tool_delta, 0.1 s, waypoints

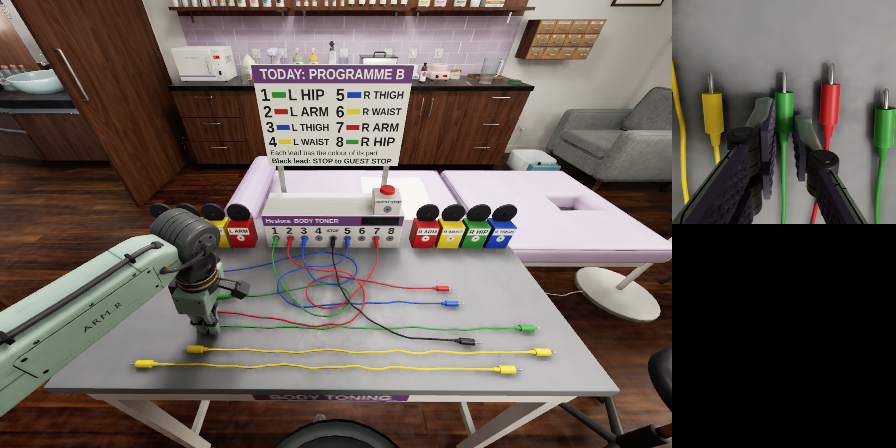R -265 491 279, -17 99 0, 1 0 100, 12. Base. Head 0 39. Camera 512, 0 63 78, 100 0 0

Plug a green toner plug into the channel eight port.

R501509470498500510488 B500500500 E499500
